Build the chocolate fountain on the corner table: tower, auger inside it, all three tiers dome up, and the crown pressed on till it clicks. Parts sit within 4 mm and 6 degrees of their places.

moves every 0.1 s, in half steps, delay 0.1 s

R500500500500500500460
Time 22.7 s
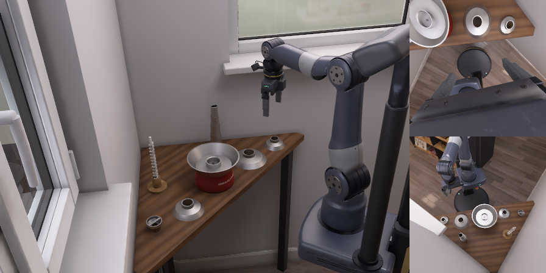C532 R554700616500600500551500586110e597632544

R493500507503506500460
R478502518506516503460
R463506530510526504460
R454508536513530505500
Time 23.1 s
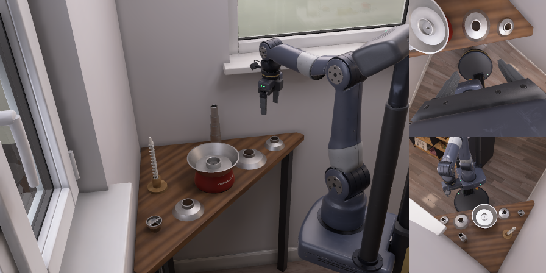C532 R550700620499600504560497580082e596633547

R450508540514534503500
R448506541514536503500
R448508541514536506500
R448508541514536506500
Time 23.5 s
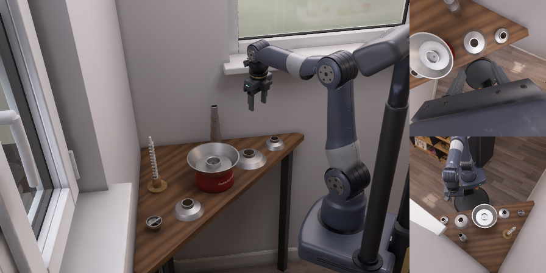C532 R538702629499599515579492561060e589635553

R451508541515534505500
R450508540515534505500
R448508541514536506500
R448508541514536506500
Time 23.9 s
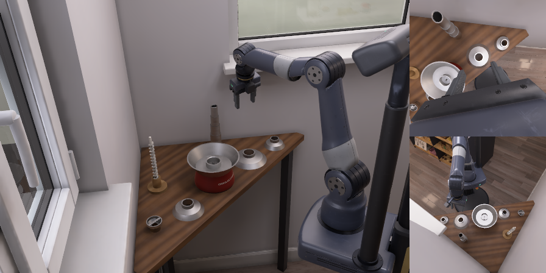C532 R527704638501597525592489537060e581638559

R451508541514534506500
R451508541515534507500
R451508541517536506500
R451508538515536505500
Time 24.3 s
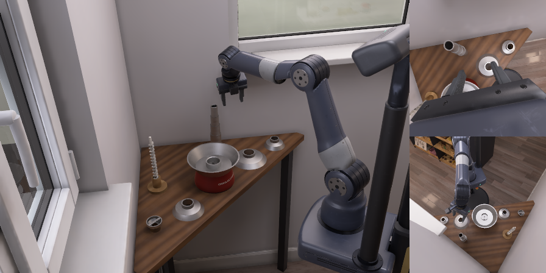C532 R517706646504594534599491514060e574642565

R452510540514534506500
R454512541515534507500
R457514541515534505500
R461518543514534506500
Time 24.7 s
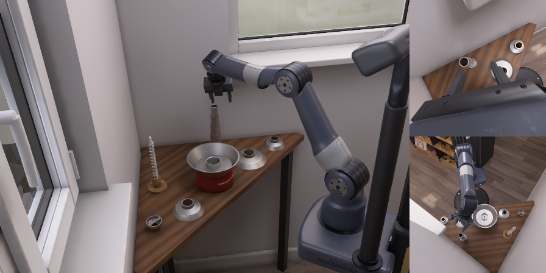C532 R506709656512589543598495483060e560652573

R468522542511532506500
R478520535510526504500
R490512521507516502500
R498504507
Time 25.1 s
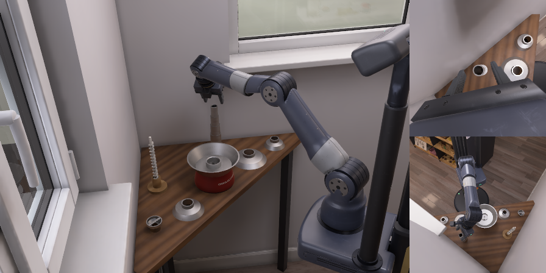C532 R500713664518587546593499464060e552662580

hold
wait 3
R504496499
hold
hold
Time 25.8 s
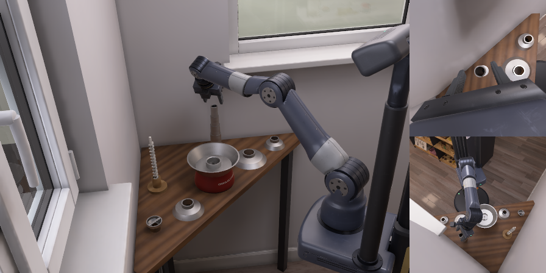C532 R500713664518587547593500464060e552662580

hold
R503510497
R504524496
R503536497
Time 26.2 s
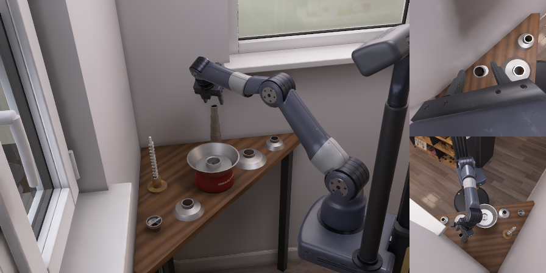C532 R501716664518587546593500464060e552662580

R501540499501500501479
R501538499
R503528497
R503516497
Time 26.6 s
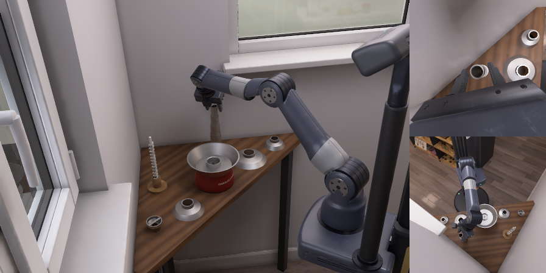C532 R500724664518586547593500464039e552662580

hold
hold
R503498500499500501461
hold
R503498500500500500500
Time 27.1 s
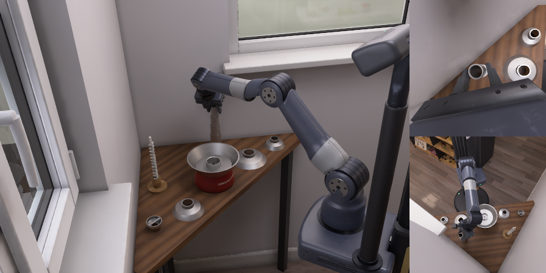C532 R501724664518587546593501464033e552662580

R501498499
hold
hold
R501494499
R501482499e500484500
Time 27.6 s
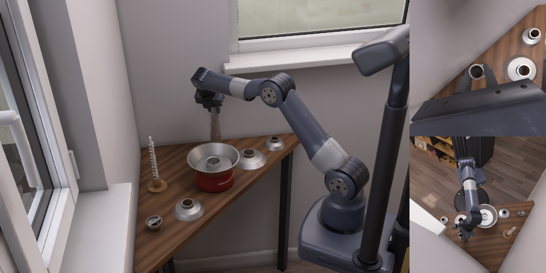C532 R501724664518587546593500464029e552662580

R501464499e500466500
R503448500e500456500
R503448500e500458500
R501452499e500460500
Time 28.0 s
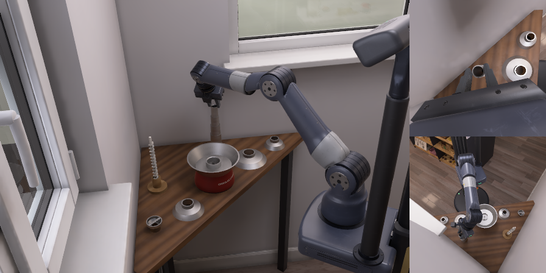C532 R501714664518587547593500464029e552654580

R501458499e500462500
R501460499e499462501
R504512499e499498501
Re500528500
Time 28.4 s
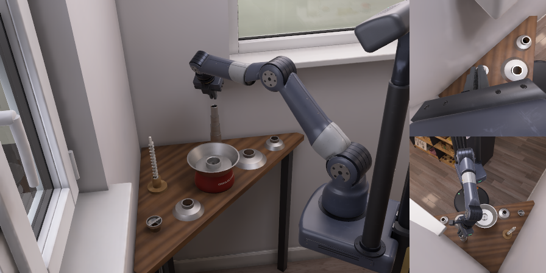C532 R500708664518587547593501464001e552648580

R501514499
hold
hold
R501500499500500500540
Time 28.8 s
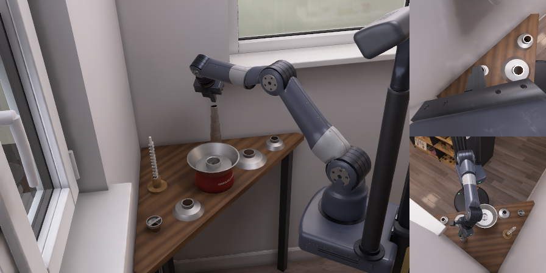C532 R501711663518587547593500464000e552651579

R501500499500500500540
R501500499500500500540
R501500499500500500540
R501498499500500500540
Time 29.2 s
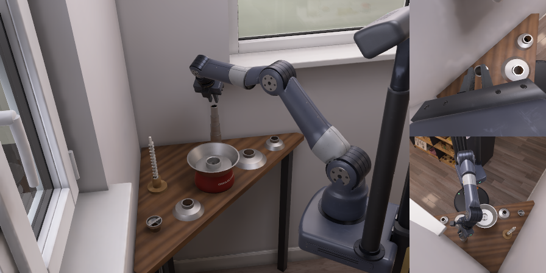C532 R500712663518587547593500464025e552651580

R503498500500500500534
R503498500
hold
hold
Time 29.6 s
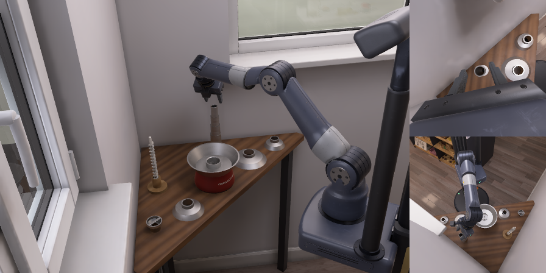C532 R500712664518587547593500464060e552651580

hold
R503512497
R504528499
R504540499
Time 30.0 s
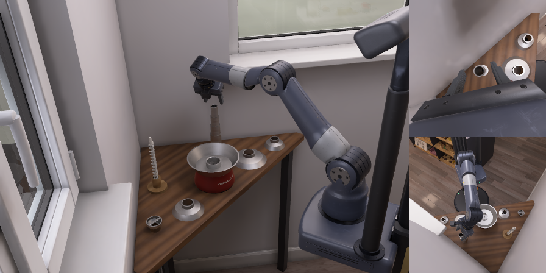C532 R500715663518587547593500464059e552652580

R504544499500500500480
R501540499
R501530499
R501516499
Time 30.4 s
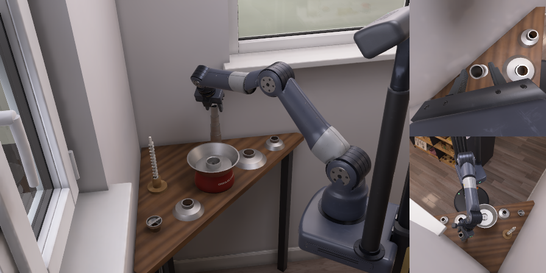C532 R501724663518587547593500464041e551653581

hold
hold
R501498499500500500461
hold
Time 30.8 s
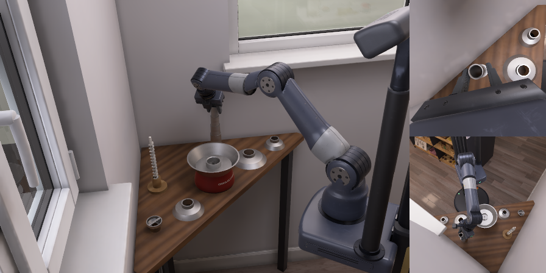C532 R501724663518587547593500464037e551653581

hold
R503498500
hold
hold
R503480497500498500500
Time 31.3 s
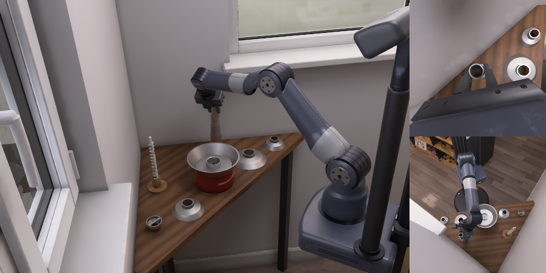C532 R501724663518587546593500464029e551653581

R502456493500496500500
R498426480501488501500
R495406463501480501500
R497400448500474500500
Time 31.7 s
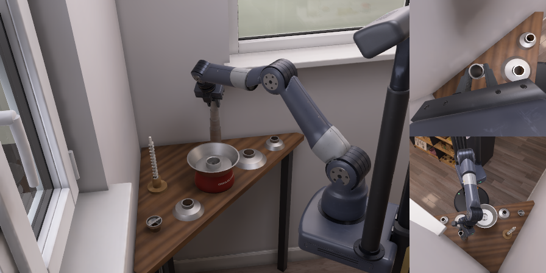C532 R500711659514587548596500472029e555647576

R499404438500468500500
R499412429500464500500
R499420421501462501500
R499436412501462501500
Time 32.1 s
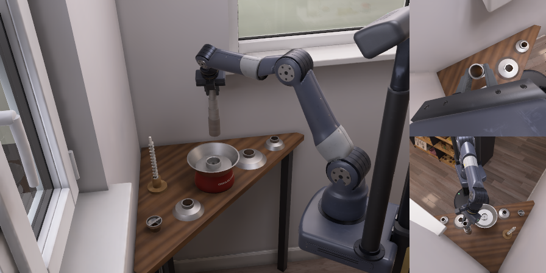C532 R499692644501587550600500498029e565634563

R497454404500462500500
R495480397499462499500
R494498390500462500500
R495514391500464500500
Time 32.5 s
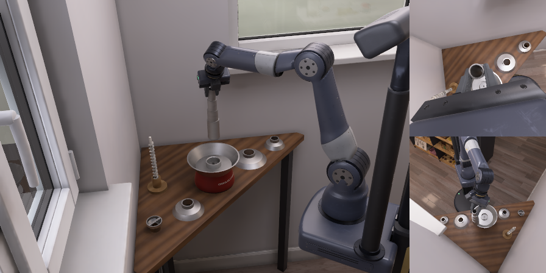C532 R497687622486586549596500527029e577626550

R495520399499468499500
R496516424499476499500
R498510449500484500500
R501504477500492500500
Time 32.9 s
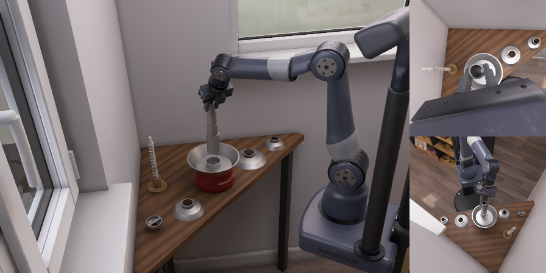C532 R496690605478586545590500545029e584623543

hold
R501498501
hold
R503500500
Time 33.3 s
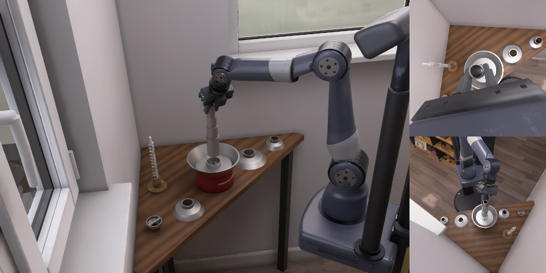C532 R496691604478587545589500546029e584623543

R501512501
R499528501
R499534501
R500534500
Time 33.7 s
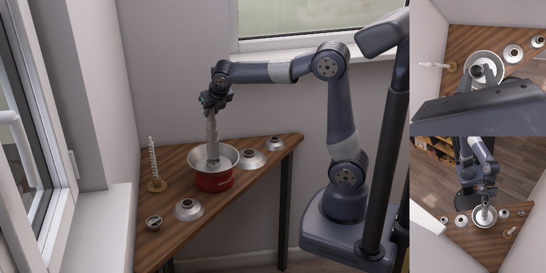C532 R495696604478586545589500546029e583624544

R503532500
R503532500
R503524500
R503518500
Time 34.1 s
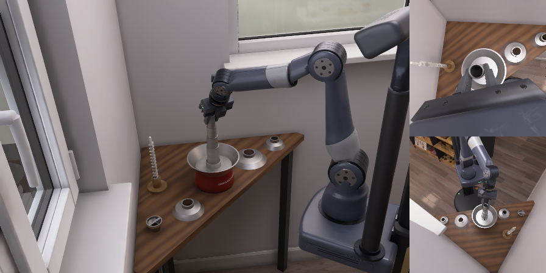C532 R495703604477587545589500545029e581624545

R503508500
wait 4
R501500501
hold
hold
R501500501500500500517
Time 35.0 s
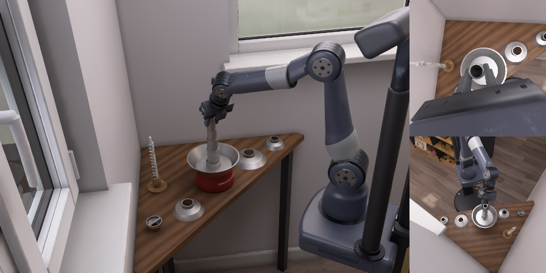C532 R495704604478587545589500545029e581624545

hold
hold
hold
hold
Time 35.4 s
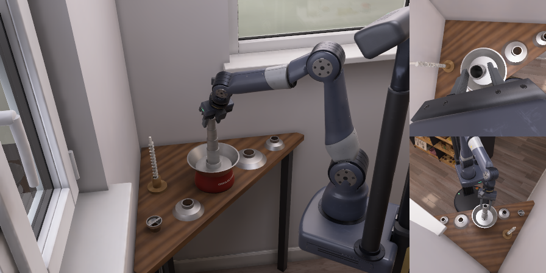C532 R495705605478587545589500545046e581624545

hold
R500488506496500493500
R495478513492502483500
R488478522488504476500
R481484529484504471500
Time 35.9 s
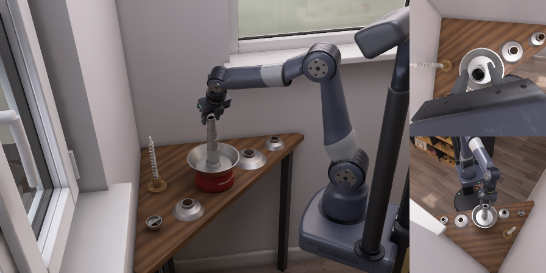C532 R494701607488591540589492544046e575626548

R474488531479502470500
R468490528478498471500
R458490523479494475500
R444490520479492481489
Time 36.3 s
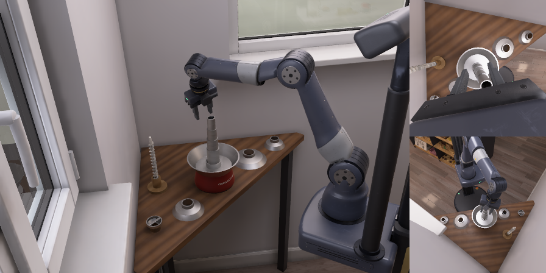C532 R487699613507597525586481548046e557637559

R425496514483490488500
R409502506490486498500
R404506489498480510500
R409508477502474517500
